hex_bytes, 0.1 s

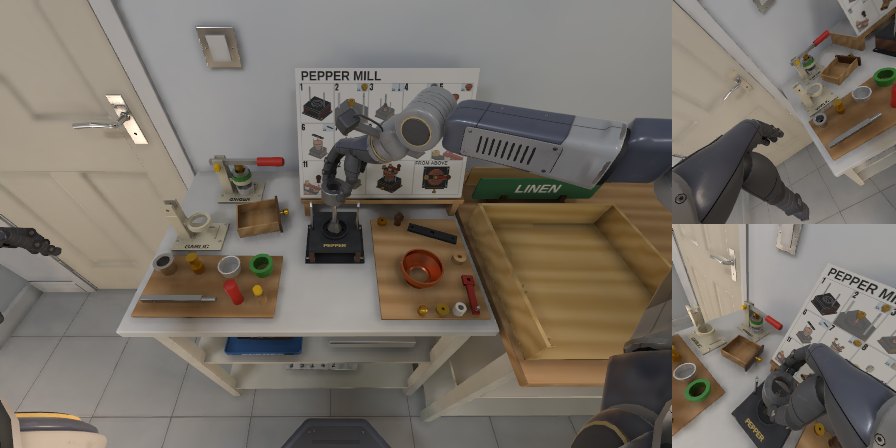R -1 384 439, -36 92 -14, -36 1 93, 47, tips 15 16 124, 23 78 125, 6 78 125, -10 43 56, -22 42 51. L -477 382 218, 0 100 0, 0 0 -100, 96, tips 15 12 123, 21 -106 124, 4 -106 125, -13 -107 122, -28 -104 102. Base. Head 0 49. Camera 578, 0 75 66, 100 0 0

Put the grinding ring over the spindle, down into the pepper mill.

7BE8008A48067FD805A96800800800800800800800800800800800800800800800800800800800800800000800800800800800800800800800800800800800800800800800800800800
